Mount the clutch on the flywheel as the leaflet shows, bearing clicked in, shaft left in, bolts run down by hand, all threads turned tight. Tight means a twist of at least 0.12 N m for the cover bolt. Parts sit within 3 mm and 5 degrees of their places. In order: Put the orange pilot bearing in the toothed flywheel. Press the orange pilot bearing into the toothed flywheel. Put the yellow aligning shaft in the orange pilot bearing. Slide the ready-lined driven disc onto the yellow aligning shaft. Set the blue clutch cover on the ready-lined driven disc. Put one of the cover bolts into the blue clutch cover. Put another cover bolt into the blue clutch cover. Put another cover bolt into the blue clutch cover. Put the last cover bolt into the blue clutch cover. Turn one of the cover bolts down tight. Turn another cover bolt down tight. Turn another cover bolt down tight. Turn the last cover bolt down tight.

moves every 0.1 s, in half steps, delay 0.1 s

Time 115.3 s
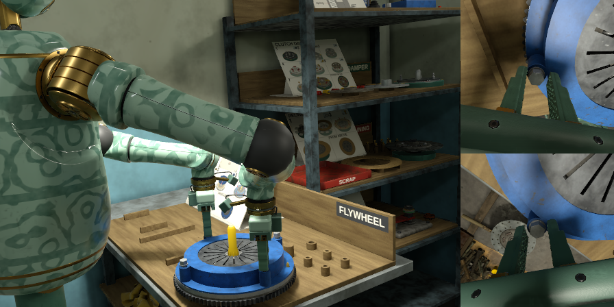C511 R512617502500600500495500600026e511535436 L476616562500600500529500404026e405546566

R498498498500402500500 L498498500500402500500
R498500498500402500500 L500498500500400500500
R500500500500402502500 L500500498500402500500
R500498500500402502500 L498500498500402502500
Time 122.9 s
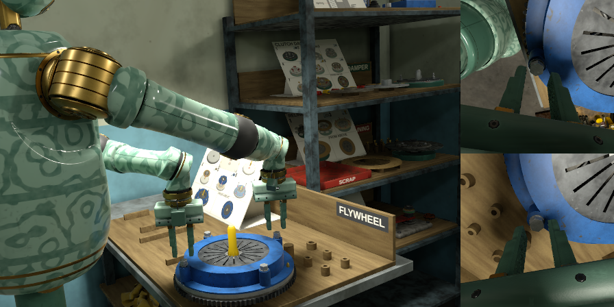C511 R524611550500600500404500472028e499537485 L464611514501600500597500524028e405552557

R498500498500398500500 L498500498500396500500
R500500498500400502500 L498500500500396502500
R500498500500398502500 L500500500500396502500
R500498500500398500500 L500498500500396500500
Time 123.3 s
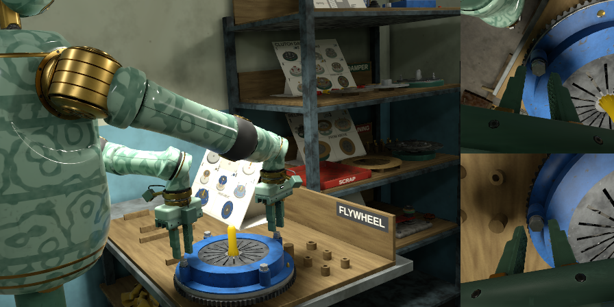C511 R524611550500600500452499412028e499538485 L464611514500600500550500587028e405553556

R498500500500398500500 L500498500500396500500
R498500500502398502500e504498497 L498500500500398500500
R500498500502398502500 L498500498500398500500
R502498500500406500500 L500500498500404502500
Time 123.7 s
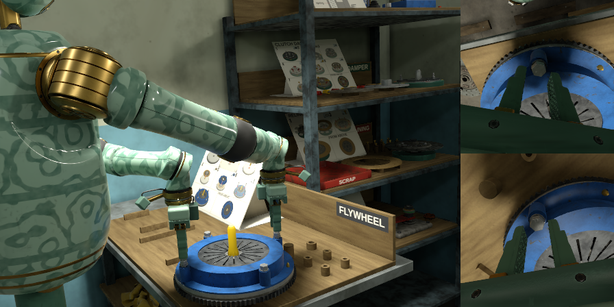C511 R523612550500600500520500402028e499538485 L464611514501600500482500598028e404554556

R500500500500442500500 L500498498500440502500
R498498498500482500500 L498498500500480500500
R498498498
hold
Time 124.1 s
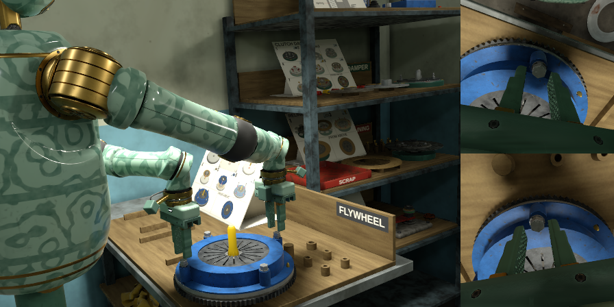C511 R524611550500600500561500421028e499538484 L464611514500600500439500579028e404555556

R500502500 L500502500
R500508500 L500510502500502500500
R498516500500502500500 L500518502500504500500
R498518500 L500520502
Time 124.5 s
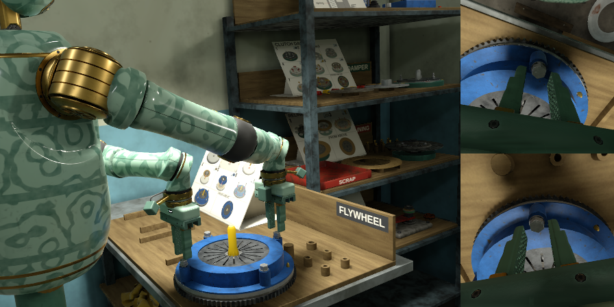C511 R524612550500600500561500420028e499539485 L464612514500600500440500580028e404555555

R500514500 L500516500
L498510500
R498502500
hold
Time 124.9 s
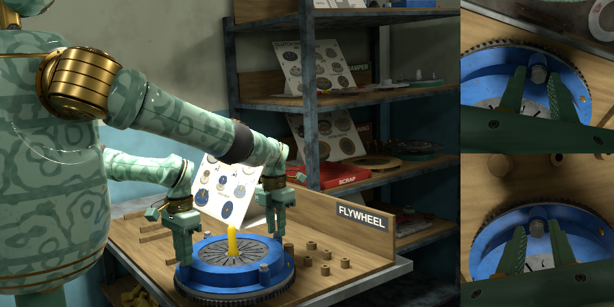C511 R524616550500600499560500420028e497540486 L464616514500600500441500581028e403556554

R498500500500500500472 L500500498500500500472
R500498500
hold
hold
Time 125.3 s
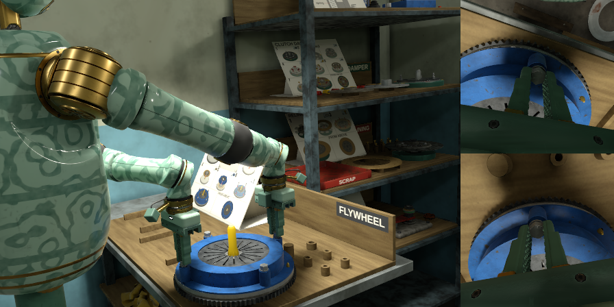C511 R524616550500600499560499420016e497540486 L464616514500600500441500581016e403556554

R498498500502508500500 L500498498500508500500
R498498500502544500500 L500498498500544500500
R498498500500582500500 L500498498500580498500
R500498500500596500500 L500498498500596498500
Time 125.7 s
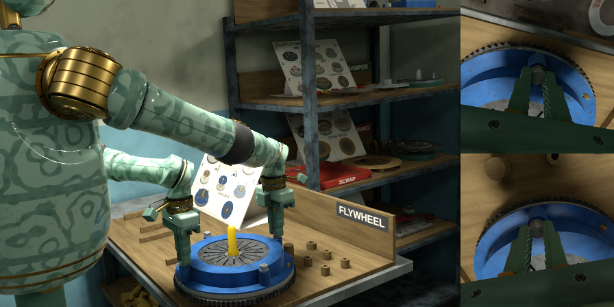C511 R524616550500600500540500408016e497540486 L464616514500600500461500592016e404555555

R500498500500602498500 L500498498500602500500
R500498500500600498500e502494502 L500498498500600500500
R500498500500600498500 L500498500500598500500
R500498500500602500500 L500498500500600500500
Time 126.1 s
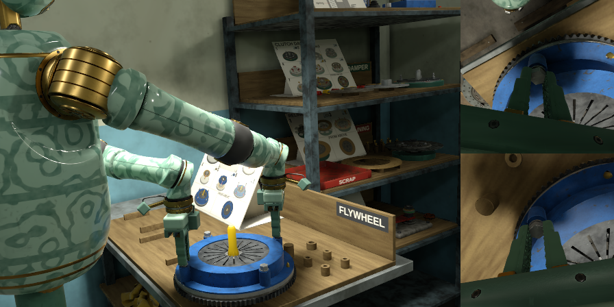C511 R524616550500600500474500404016e497540486 L464616514500600500528500596016e404554555

R500498498500602500500 L500498500500602500500
R500498498500600498500 L500498502500600500500
R498498498498602500500 L500498502500600500500
R498498498498600500500e503494504 L502498502500600498500
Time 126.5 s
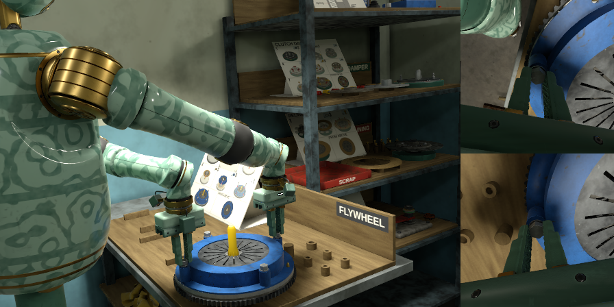C511 R524616550500600500413500450016e497540486 L464616514500600500587500549016e405553556

R498498498500600500500 L502498502500600498500
R498498498500600500500 L502498502500600498500
R498498498500600500500 L504498501500600498500
R498498498500600500500 L504498501500600498500
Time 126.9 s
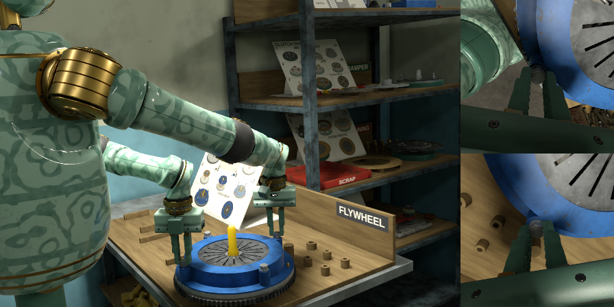C511 R524616550500600500403500525016e498539486 L464616514500600500597500474016e406552557

R498498498498602500500 L504498501500600498500
R496498499498600500500 L504498501500598498500
R496498499500600500500e504494501 L506498501500600498500
R496498499500600500500 L506498501499600496500
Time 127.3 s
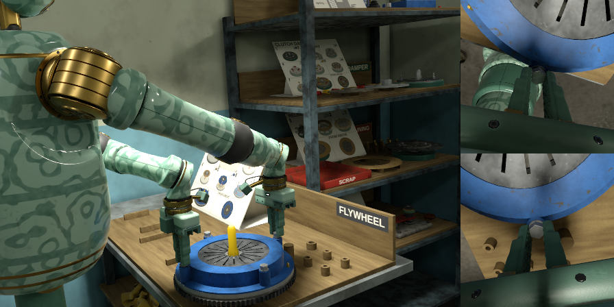C511 R524616550500600500449500586016e497540486 L464616514499600500552500414016e407551558

R496498499500600500500 L506498499499598496500
R496498501500600500500 L506498499499600496500
R496498501500600500500 L506498499497602496500
R496498501500600500500 L506498499498600498500
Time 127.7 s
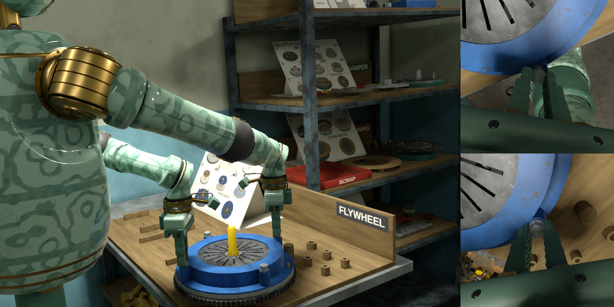C511 R524616550501600500533500594016e498539486 L463616514500600500467500406016e407549558

R496498501500594500500 L506498497500594498500
R496498501500558500500 L506498497500558498500
R496498501500520500500
hold
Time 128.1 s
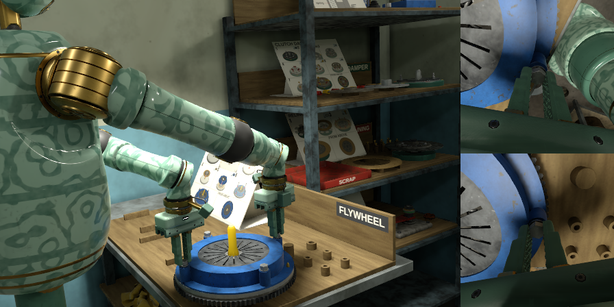C511 R524616550500600499577500564016e497539486 L464616515499600501423500436016e407549558

hold
R496498501500500502510 L506498497498500498510
hold
L502500498500498498500
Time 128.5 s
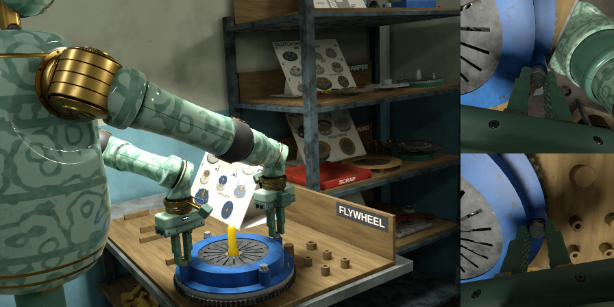C511 R523616550500600499578500563026e497539487 L464616514500600500422500437026e408549558

hold
R500500500500476500500 L498500500500476500500
R500500500502434500500e504496499 L498498500500434500500
R500500500502404500500 L500498500500404500500
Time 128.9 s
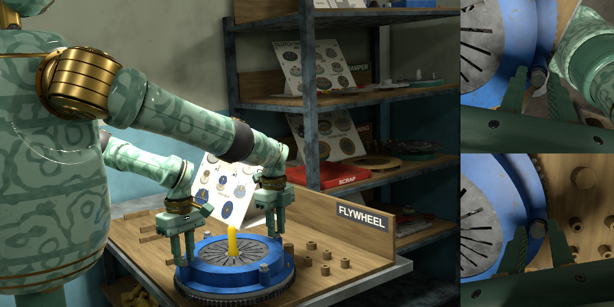C511 R524616550500600499573501569026e497539487 L464616514500600500428500431026e407549558

R500498500500396500500 L500500498500396500500
R498498498498396500500 L498500498500396500500
R498498500500396502500 L498498500500396500500
R500500500500396502500 L500500500500396502500
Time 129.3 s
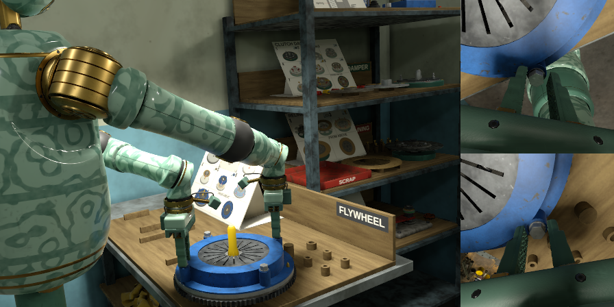C511 R523616550500600500495500600026e497539486 L464616514501600500505500400026e407550558

R500500498500394500500 L500500500500394502500
R500498498500394500500 L500498500502394500500
R500498500500396500500e502496502 L500498500502396500500
R498500500500396502500 L500500500500396500500
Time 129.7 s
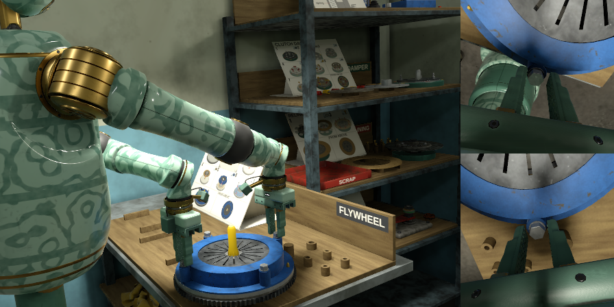C511 R524616550500600500431500573026e497540486 L464616514501600500569500428026e406550558

R500500500500396502500 L498500500500396500500e493512495
R500500500500396500500 L498500498500396502500
R500498498500396500500 L500500498500396502500
R498498498500398500500 L500500500500398500500
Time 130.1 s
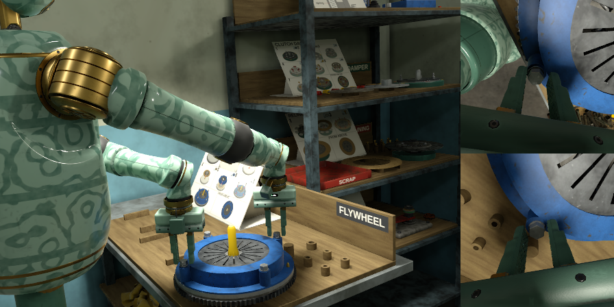C511 R524616550500600500400500500026e497539486 L464616514500600500600500501026e405552557

R500500500500396500500 L500498500500396500500
R500500500500396500500 L498498500500396500500
R498498500500398502500 L498500500500398500500
R500498500500396502500e502494500 L500500500500396502500
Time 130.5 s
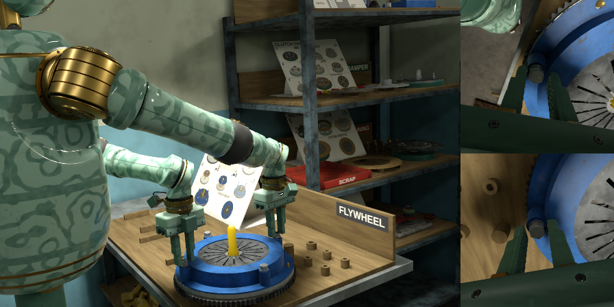C511 R524616550500600500431500428026e497540486 L464616514501600500569500572026e405554556

R500500500500396500500 L500500498500396502500
R500500500500396500500 L498500498500396500500
R498498500502394500500 L498498500500396500500
R498498498502398500500 L500498500500398500500
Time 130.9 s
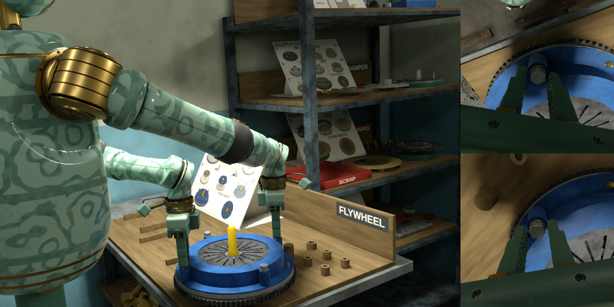C511 R524616550500600499504499400026e497540487 L464616514500600500495500600026e404555555

R500500498500398502500 L500500498500396500500
R500500500500396502500 L500500498500396502500
R498498502500396500500 L500498500500396502500
R500498500500420500500 L498498500502420500500
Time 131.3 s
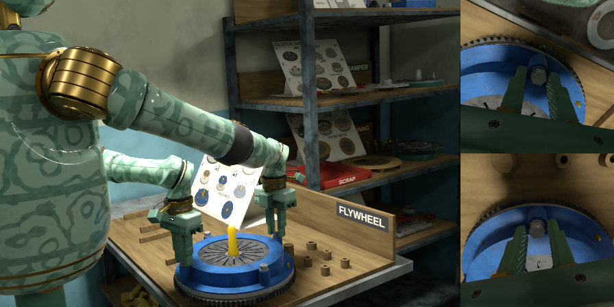C511 R523616550500600500581500441026e497540486 L464616514500600500419500558026e403557553

R500498500500464500500 L498500500502464500500
hold
hold
R500500498500500500474 L500498498500500498474
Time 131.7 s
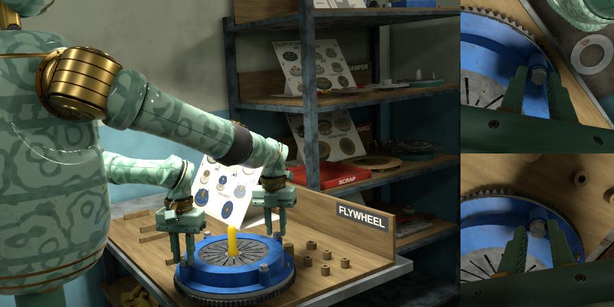C511 R524616550500600500593500464026e497541486 L464616514500600500406500535026e402558553

hold
hold
hold
R498500500500524500500e502492502 L502500498500524500500
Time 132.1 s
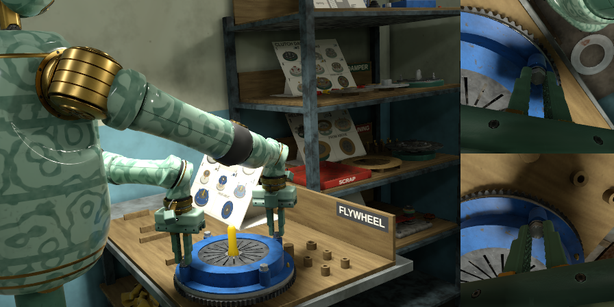C511 R524616550500600499594499465016e497541486 L464616514500600500406500535016e402558553

R498500500500566500500 L502500498500568500500
R498500500500596500500 L502500498498596500500
R498500500500606500500 L502500498498606500500
R498500500500606498500 L502500498500606498500
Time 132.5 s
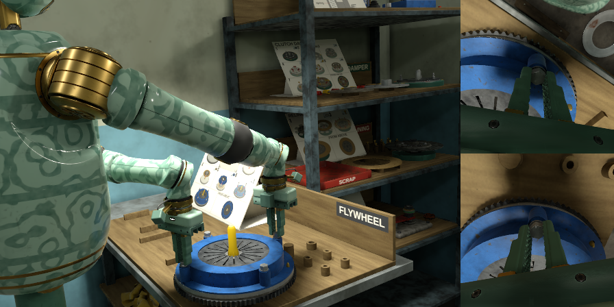C511 R524616550500600499570500429016e497540486 L464616514500600500429500571016e403557554

R498500500500606498500 L502500498500606498500
R498500500500604500500 L502498498498606500500
R498500500500604500500 L502498500498606500500
R498500500500604498500e504494499 L502498500500606498500
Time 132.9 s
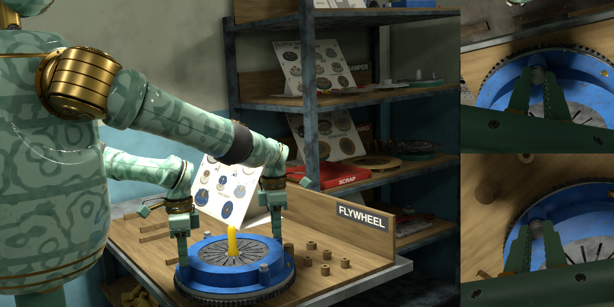C511 R524616550500600500497500400016e497540486 L464616514500600500502500600016e404555555

R498500500500606498500 L502498500500608498500
R498500500500606500500 L502498500500606498500
R498500500500606500500 L502498500500606498500
R498500500500604500500 L502498500500608498500
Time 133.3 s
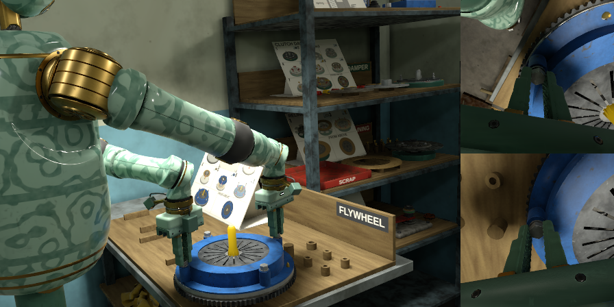C511 R524616550500600500426500433016e497540486 L464616514500600500573500568016e405554556

R498500500500602500500 L502498500498606498500
R498500500500606500500 L502498500498606498500
R498500500500606500500e502494500 L502498502500606498500
R498500500500604498500 L504498501500606498500
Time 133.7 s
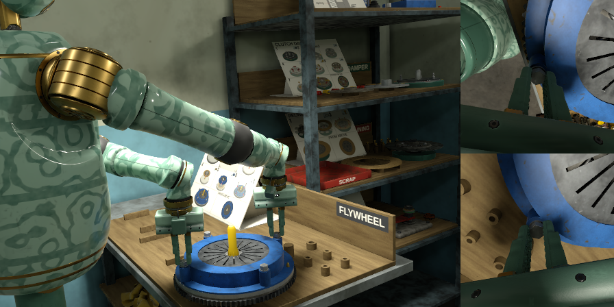C511 R524616550500600500402500518016e497539486 L464616514500600500599500484016e406552557

R498500500500604498500 L504498501500606498500
R498500500500606500500 L504498501500606498500
R498500500500606500500 L504498501500606498500
R498500500500602500500 L504498499500606498500
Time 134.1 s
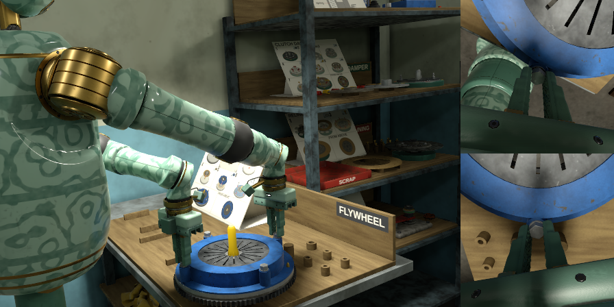C511 R524616550500600500445501583016e497539487 L464616514499600500556501417016e407551557

R498500500500604500500 L504498499498606498500
R498500500500604500500e502492500 L504498499498604498500
R498500500500602500500 L504498499498604498500
R498500500500606498500 L504498499497606496500
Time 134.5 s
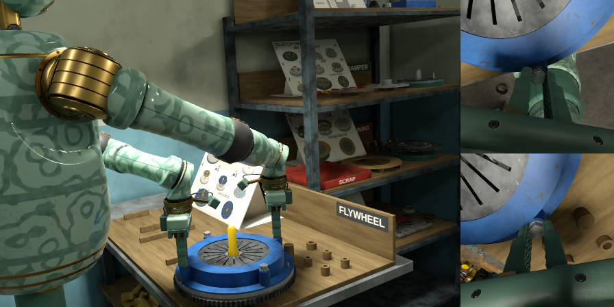C511 R524616550500600500521500598016e497538487 L464616514499600501480500402016e407550558

R498500500500606498500 L504498499497606496500
R498500500500580500500 L504498499500584498500
R498500500500538500500 L504498497500540498500
hold
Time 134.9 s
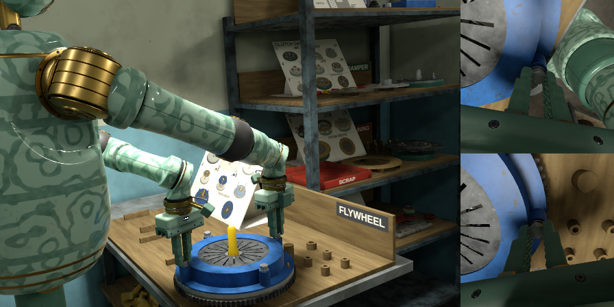C511 R524616550500600499577500564016e497539487 L464616514500600500424500435016e407549558

hold
R498500500500498500510 L504498497500502498510
hold
hold
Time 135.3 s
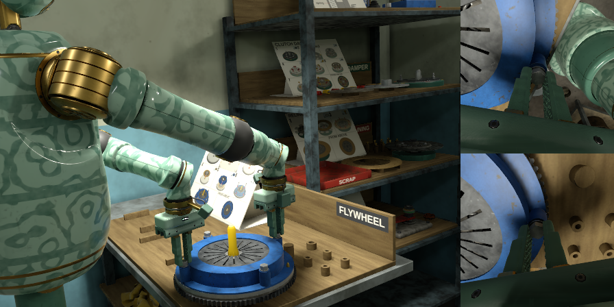C511 R523616550500600499578500563026e497539487 L464616514500600500423500437026e407549558

R500498498500500500500
R500498498500492500500 L498500500500492500500
R500498498500456500500 L498500500500454500500
R500500500500416502500 L500500500500416500500
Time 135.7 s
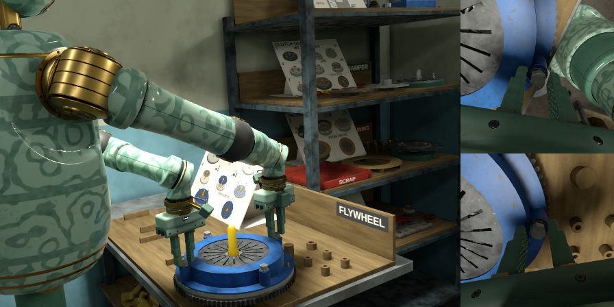C511 R524616550500600499576500565026e498539487 L464616514501600500424501435026e407549558

R500500500500398502500 L500500500500400500500
R498498500500396500500 L500500498500398500500
R500498500502396500500 L500498498500396500500
R500498500500396502500 L500498500500394500500
